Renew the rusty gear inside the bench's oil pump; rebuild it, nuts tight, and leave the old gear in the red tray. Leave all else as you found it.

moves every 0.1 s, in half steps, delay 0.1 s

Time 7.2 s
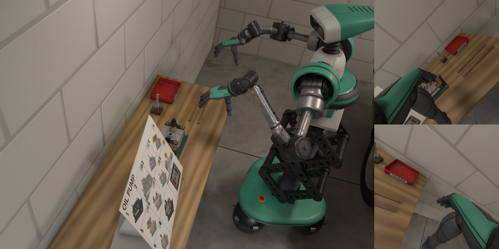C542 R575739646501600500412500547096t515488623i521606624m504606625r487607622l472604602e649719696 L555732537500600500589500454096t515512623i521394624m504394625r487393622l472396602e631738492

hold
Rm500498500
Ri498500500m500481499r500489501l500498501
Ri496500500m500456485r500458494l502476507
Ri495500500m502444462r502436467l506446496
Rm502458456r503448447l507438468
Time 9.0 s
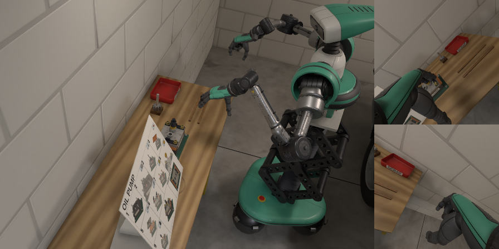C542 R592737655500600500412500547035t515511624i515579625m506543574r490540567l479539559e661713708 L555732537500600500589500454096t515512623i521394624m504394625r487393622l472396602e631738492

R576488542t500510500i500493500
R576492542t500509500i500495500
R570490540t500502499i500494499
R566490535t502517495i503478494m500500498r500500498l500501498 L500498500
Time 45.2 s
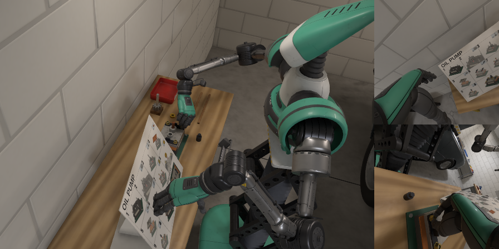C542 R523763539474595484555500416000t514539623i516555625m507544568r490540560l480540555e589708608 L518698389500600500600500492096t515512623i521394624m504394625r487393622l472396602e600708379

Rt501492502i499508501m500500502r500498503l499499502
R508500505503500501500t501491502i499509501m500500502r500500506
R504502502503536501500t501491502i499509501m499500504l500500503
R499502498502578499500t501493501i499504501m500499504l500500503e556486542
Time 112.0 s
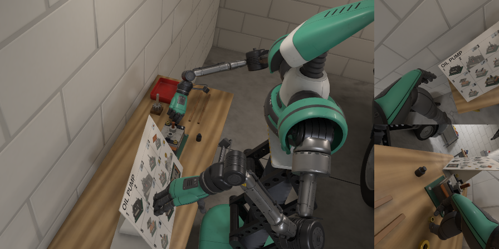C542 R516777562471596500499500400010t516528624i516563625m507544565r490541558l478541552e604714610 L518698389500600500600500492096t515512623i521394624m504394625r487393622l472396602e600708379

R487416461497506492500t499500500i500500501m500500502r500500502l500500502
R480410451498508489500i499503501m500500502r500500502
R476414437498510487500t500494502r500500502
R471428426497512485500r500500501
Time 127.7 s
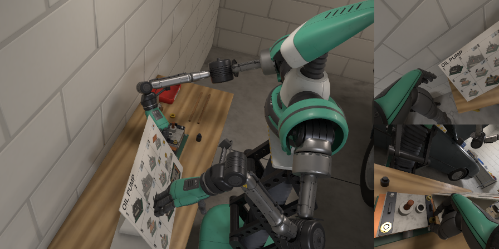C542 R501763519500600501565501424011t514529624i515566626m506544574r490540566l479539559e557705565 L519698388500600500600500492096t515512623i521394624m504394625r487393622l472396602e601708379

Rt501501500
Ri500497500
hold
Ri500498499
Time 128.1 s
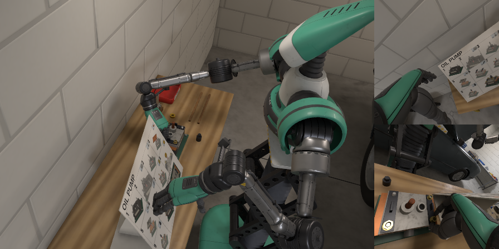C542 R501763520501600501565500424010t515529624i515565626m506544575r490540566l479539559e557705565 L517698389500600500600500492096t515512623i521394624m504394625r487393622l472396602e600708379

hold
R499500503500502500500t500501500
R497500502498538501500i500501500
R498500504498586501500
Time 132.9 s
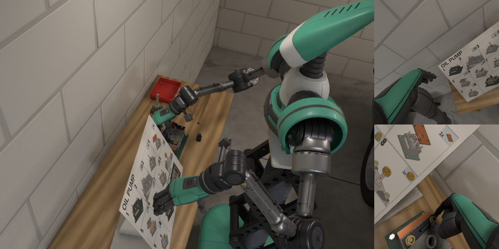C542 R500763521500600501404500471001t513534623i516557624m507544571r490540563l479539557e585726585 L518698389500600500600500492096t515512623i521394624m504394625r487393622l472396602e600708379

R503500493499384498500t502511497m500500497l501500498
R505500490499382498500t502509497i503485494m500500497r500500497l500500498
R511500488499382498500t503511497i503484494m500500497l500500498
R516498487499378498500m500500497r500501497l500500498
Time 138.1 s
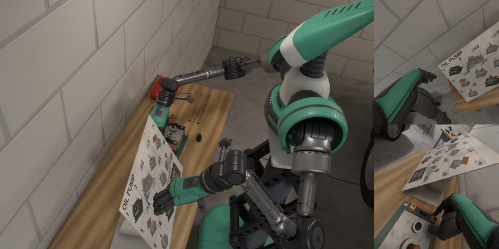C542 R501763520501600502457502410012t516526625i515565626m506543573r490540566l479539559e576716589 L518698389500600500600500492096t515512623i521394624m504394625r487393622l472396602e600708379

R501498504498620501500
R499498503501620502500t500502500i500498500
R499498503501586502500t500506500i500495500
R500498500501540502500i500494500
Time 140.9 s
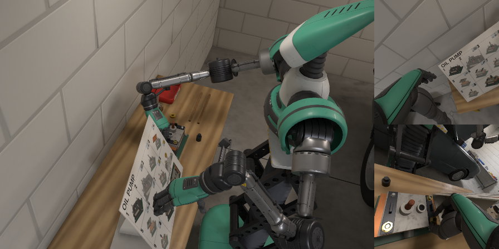C542 R501763519500600501561501421009t515529624i515563625m507543575r490540566l479539559e558705567 L518698389500600500600500492096t515512623i521394624m504394625r487393622l472396602e600708379

R499498506498622501500t500501500i500501500
R501498504498622501500
R501498502498622501500t500499500
R502498499498620501500e566538536
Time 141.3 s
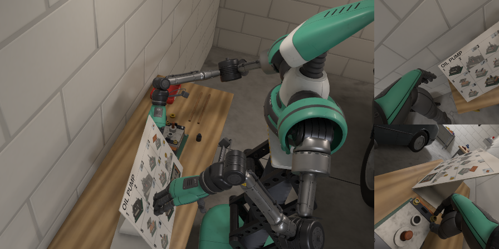C542 R500763520501600502485502401008t515531624i515563625m507543575r490540566l479539559e572715585 L518698389500600500600500492096t515512623i521394624m504394625r487393622l472396602e600708379

R500498500498618501500
R501498502499618503500e546548482
R501500504501622502500
R501498502501602502500t500505500i500497500
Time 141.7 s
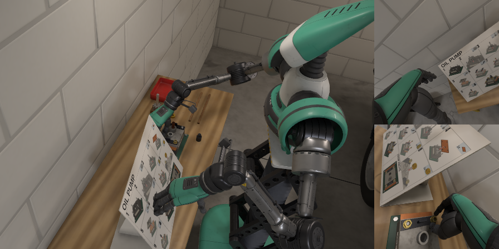C542 R500763520501600501417501445009t515530624i515564625m507543575r490540566l479539559e583723588 L518698389500600500600500492096t515512623i521394624m504394625r487393622l472396602e600708379

R498498501501558502500
Rt502500500i500497501
Ri500497501
R501500497502476499500t503504499i500501500
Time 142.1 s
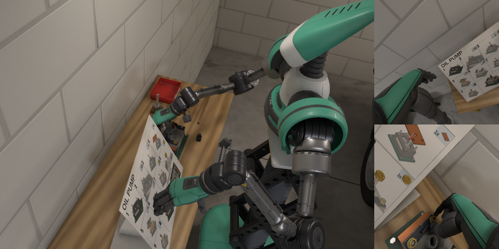C542 R500763521500600500401500489007t512530625i516561625m507543575r490540566l479539559e585729582 L518698389500600500600500492096t515512623i521394624m504394625r487393622l472396602e600708379

R501500497502432499500t503511498i501494498m500500499r500500499
R501500497500398500500t503518495i502488495m500500497r500500497l500500497
R499500498500384500500t503522493i503482493
R499500498499382498500i503482493m500500497r500500497
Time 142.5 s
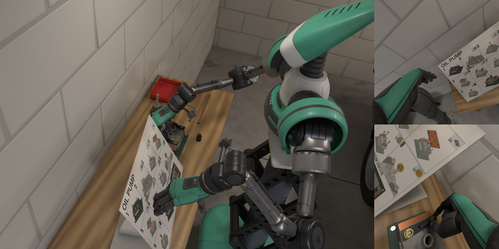C542 R501763520501600502413501451003t514533624i516559625m507543574r490540565l479539559e584724587 L518698389500600500600500492096t515512623i521394624m504394625r487393622l472396602e600708379

R498500497497382499500m500500497r500500497l501501498
R499500496497382499500m500500497r500500497l501501498
R503500493499380498500t504516494m500500497r500500497l501501498
R506500494499378498500m500500497r500500497l500500498
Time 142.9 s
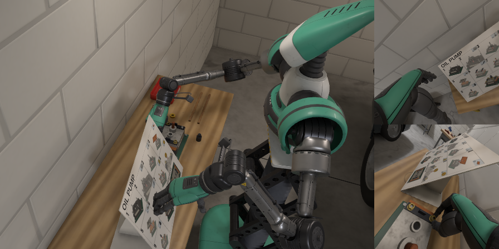C542 R500763520500600501477501403000t512538623i516556624m507543570r490540561l479540555e573716586 L518698389500600500600500492096t515512623i521394624m504394625r487393622l472396602e600708379

R507500496500376500500
R506500498500390500500t504511497i502490497l500500499
R506500501500434500500t501502499i500498499m500500501r500500501l500500501
R504500502502474499500t500499500i500501500
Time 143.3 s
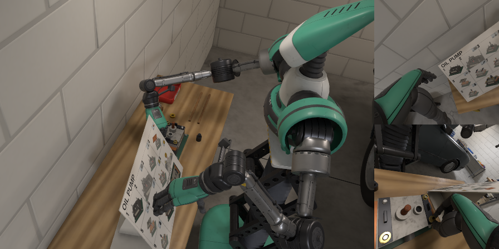C542 R500763519500600501556500417000t511538623i516555624m507544567r490540559l479540553e559706568 L518698389500600500600500492096t515512623i521394624m504394625r487393622l472396602e600708379

Rt500499500i499502500
R502500503500514500500t501499500i500503500
R501502504501558502500t501499500
R498502504501600502500t502499500i500502500
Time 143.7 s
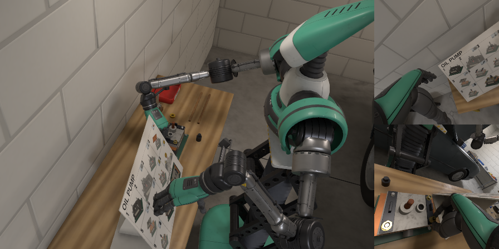C542 R501763519501600501563500423001t510535623i516558624m507544568r490540560l479540554e557705565 L518698389500600500600500492096t515512623i521394624m504394625r487393622l472396602e600708379

R499500506500622500500t502499500
R501498504498624501500
R499498503498622501500e574532576
R499498503498620501500
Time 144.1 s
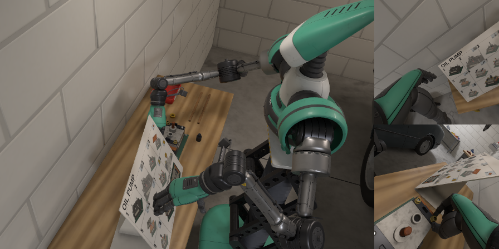C542 R500763520501600502493502400004t511533623i516560624m507544568r490540560l479540554e571715583 L518698389500600500600500492096t515512623i521394624m504394625r487393622l472396602e600708379

R501498502498618501500
R500498500499618503500e545536504
R500498500499618503500i499499499
R501496502499614503500t504499501i499502501m499500506r500500506l500499505
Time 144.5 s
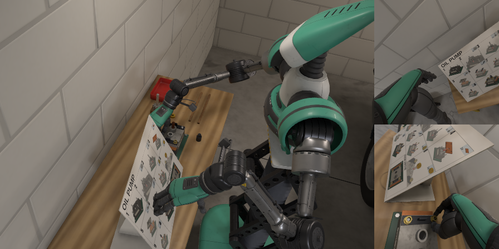C542 R500763521502600501422502437004t512533623i516561624m507544568r490540560l479540554e581721590 L518698389500600500600500492096t515512623i521394624m504394625r487393622l472396602e600708379

R501496502499576503500t504506499i500497499m499500505r500500505l500499504
Rm500500502r500501502l500499502
Rt503508498i501494498m500500498r500501498l500500499
R498498497501492502500t503506499i501496500m500500497l501501498
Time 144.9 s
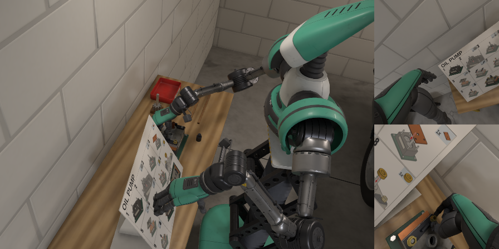C542 R501763521501600500401501486004t513533624i516560624m506543573r491540565l478539558e584727584 L518698389500600500600500492096t515512623i521394624m504394625r487393622l472396602e600708379

R498498497501452502500r499500498
R498500494500410500500
R498500497499388498500t503507499i500495499m500500499
R498500497497386499500i501494498
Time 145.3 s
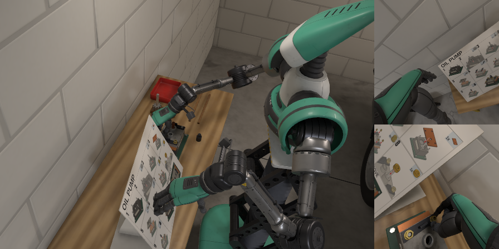C542 R501763521501600502410501456003t514534624i516560625m506543570r490541562l479540556e583723588 L518698389500600500600500492096t515512623i521394624m504394625r487393622l472396602e600708379

R499500498497384499500
R499500498498384501500t500507498
R499500496497382499500i500496499
R499502496499380498500
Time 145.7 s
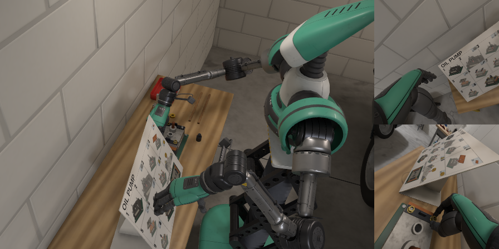C542 R500763520500600502469502405002t516534624i516558625m506544569r490541562l479540556e574715588 L518698389500600500600500492096t515512623i521394624m504394625r487393622l472396602e600708379

R501502494499376498500
R502500496500378500500t499507498
R502500496500414500500t499503499i500498499
R503500498502460499500t500499500i500501500
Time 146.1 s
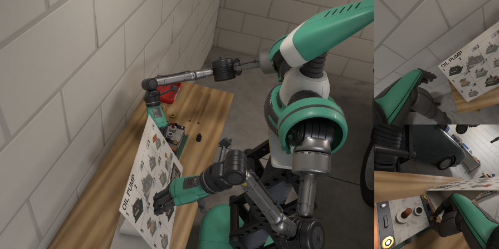C542 R500763520500600500551500414002t516534624i516559625m506543569r490541562l479540556e560707571 L518698389500600500600500492096t515512623i521394624m504394625r487393622l472396602e600708379

Rt500499500
R503500501502498499500t500499500i500502500
Rt500498500i500503500
hold
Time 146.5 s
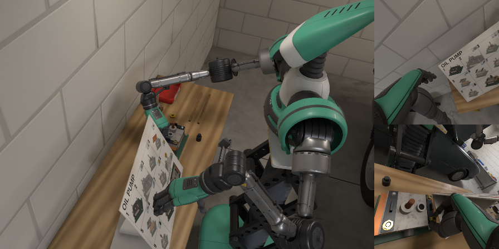C542 R501763520500600500565500424004t516532625i516559625m506543569r490541562l479540556e557704565 L518698389500600500600500492096t515512623i521394624m504394625r487393622l472396602e600708379

Ri500501500
hold
R500500500500502500500t500499500i500501500m500500502r500500501l500500501
R501500502500538500500
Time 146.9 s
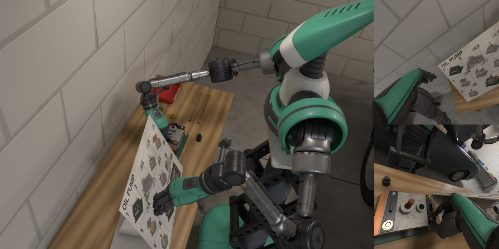C542 R501763520501600501565500424007t516531625i516561625m506543569r490541562l479540556e557704565 L518698389500600500600500492096t515512623i521394624m504394625r487393622l472396602e600708379

R499500503500586500500m500500501
R501500504500616500500r500500501
R501500504500624500500
R501498504498622501500m500500501r500500501l500499501e575532582
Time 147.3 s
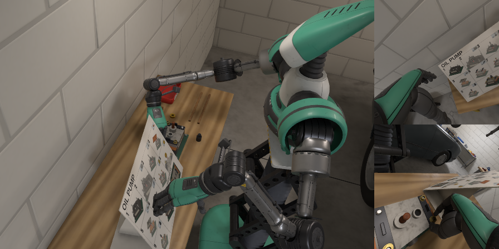C542 R500763520501600502523502403008t516530625i516562625m506543571r490541563l479540557e565711578 L518698389500600500600500492096t515512623i521394624m504394625r487393622l472396602e600708379

R501498502498620501500t499500500i499501501m500500502r500500501e569528562
R502500499498618501500r500500502l500500501e565542530
R500500500498618501500m500500502l500500501
R499500503501620502500m500500502e541550478
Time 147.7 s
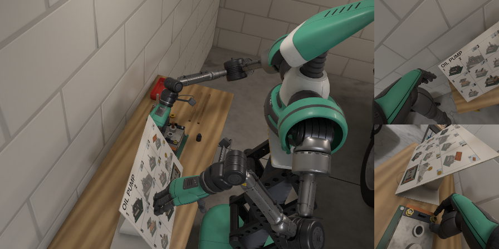C542 R501763520501600501442502418009t515530625i515564626m506543572r490540564l478539558e579719590 L518698389500600500600500492096t515512623i521394624m504394625r487393622l472396602e600708379

R501498504501622502500t500501500i500498500r500500501l501499501
R501498502499594503500t500506500i501494500
R498498501501548502500t500502499i500497499
Rt502509498i501492498m500500499r500500499
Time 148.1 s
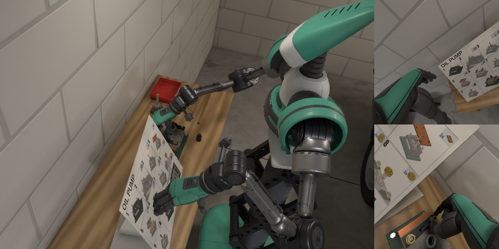C542 R501762521500600500402500482008t513530625i515562626m506543574r490540566l479539559e585728583 L518698389500600500600500492096t515512623i521394624m504394625r487393622l472396602e600708379

R500500500502500499500t504517495i502486495m500500497r500500497l500500498
R501500497500468500500
R499502496500424500500t503510497i502492497m500500497r500500497l501500497
R499500496500392500500t503511497i502491497m500500497r500500497
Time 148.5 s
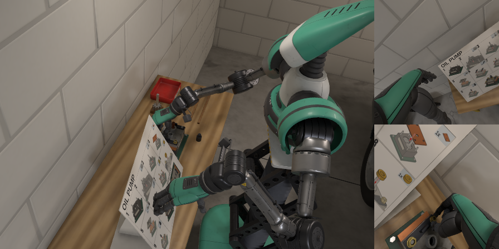C542 R500762521500600501402500481001t513534624i516556625m506543572r490540564l479539558e585728583 L518698389500600500600500492096t515512623i521394624m504394625r487393622l472396602e600708379

R501500497500384500500t503512497m500500497l501501497
R501502497500384500500t503514496i501488496m500500497r500500497
R502502496499384498500t503515495i502487495m500500497l500500498
R504500495499380498500i502486494m500500497r500501497l500500498
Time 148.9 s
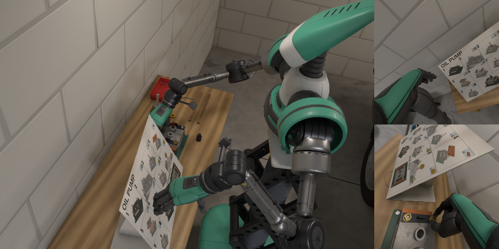C542 R500763521500600502443501418000t513536624i516557625m507544568r490540560l479540555e579719590 L518698389500600500600500492096t515512623i521394624m504394625r487393622l472396602e600708379

R506500494499378498500t504514495i503485494m500500497l500501498
R507500496499376498500t504514495i503484493m500501498
R511500498501376497500t505515494i503483493m500501498r500501499l500501499
R510500501502398499500t503509498i501491497m500500499
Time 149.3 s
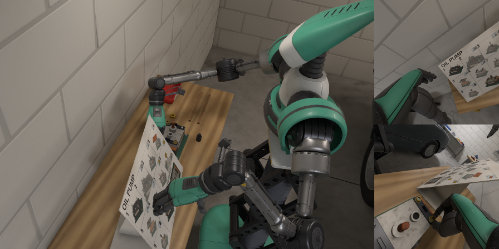C542 R500763520500600501523501403000t512537623i517555624m507544565r490541558l479540552e565711578 L518698389500600500600500492096t515512623i521394624m504394625r487393622l472396602e600708379

R507500503502442499500t501501500i500499500m500499501r500500501l500499500
R505500504t501499500i500502500r500499501l500499501
R505500504502496499500t501499500i500502500
R503502505502520499500t501498500i500502500
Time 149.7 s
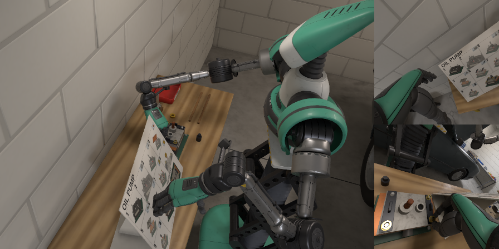C542 R500762519500600500565500424000t511536624i516556625m507544565r490541558l478540552e557705565 L518698388500600500600500492096t515512623i521394624m504394625r487393622l472396602e600708379

R499502503502566499500t502498500i500502500
R499502503500606500500i500502500
R501500504500622500500
R502498506500624500500
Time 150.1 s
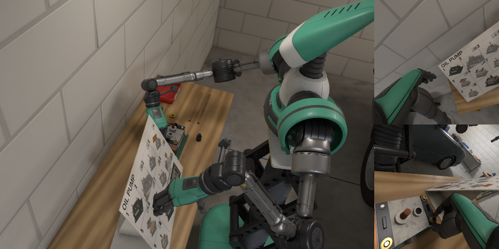C542 R500763520501600502531501405004t511533624i516559625m507544565r490541558l478540553e563711575 L518698389500600500600500492096t515512623i521394624m504394625r487393622l472396602e600708379

R501498504498622501500t501500499
R500498500499620503500
R500498500498618501500i500499499
R500498500498618501500
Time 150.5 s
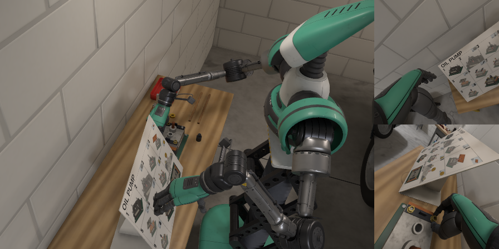C542 R500763521501600502450502414005t513532623i516561625m507544565r490541558l478540553e578718589 L518698389500600500600500492096t515512623i521394624m504394625r487393622l472396602e600708379

R501498502499620503500t500501500
R501498502499608503500t503500502i499504501m500500509r500500508l501499507
R499498503499568503500t503501502
R498498501501526502500t502499501i499501501r500500506
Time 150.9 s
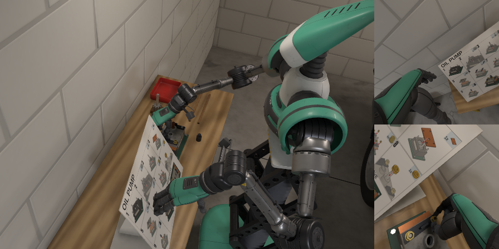C542 R501763521501600500403501475005t513532623i516561624m507543567r490540560l479539554e584726586 L518698389500600500600500492096t515512623i521394624m504394625r487393622l472396602e600708379

Rt502507498i501492498m499501500r499500500l500501500
R499500498501486502500t502515495i502484495m500500497r500500497l500500497
R499500498500444500500t503518494i503483494l501500497
R498500497500404500500t503518494i503486495m500500497r500500497l501501497
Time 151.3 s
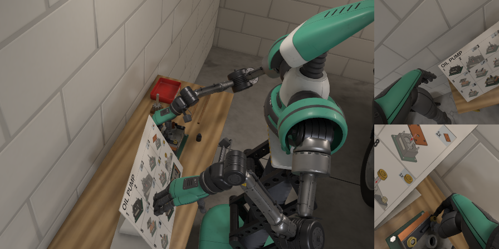C542 R501762521500600501401500483003t514533624i516558624m506544572r490540564l479539558e584727584 L518698389500600500600500492096t515512623i521394624m504394625r487393622l472396602e600708379

R498498497500386500500t503515495i502488496m500500497r500500497l501501497
R499500496500384500500t504516495i502486495m500500497
R501500494499384498500m500500497r500500497l500500498
R504500495497382499500t504516494i502485494m500500497l500500498
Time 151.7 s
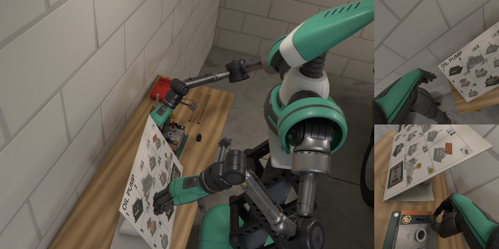C542 R500763521500600502437502422000t513536623i516557624m507544569r490540561l479540555e579718591 L518697389500600500600500492096t515512623i521394624m504394625r487393622l472396602e600708379

R506500494497380499500t504516494m500500497r500501497l500500498
R507500496499378498500
R507500496499376498500i503485494m500500497r500501498l500501499
R508500497500384500500t504512496i502489496m500500498
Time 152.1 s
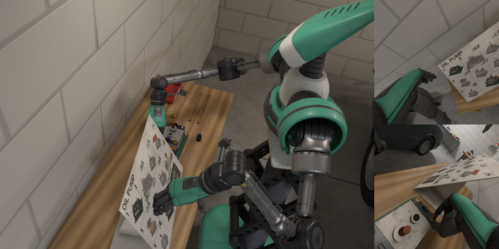C542 R500763520500600501515501401000t513537623i516557624m507544565r490541558l479540552e566712580 L518698389500600500600500492096t515512623i521394624m504394625r487393622l472396602e600708379

R507498500500424500500t501504499i500496499m500500501r500500501l500500501
R506498501502468499500t500499500i500501500l500499501
Rt500499500i500502500
R504500502502498499500t501499500i500502500
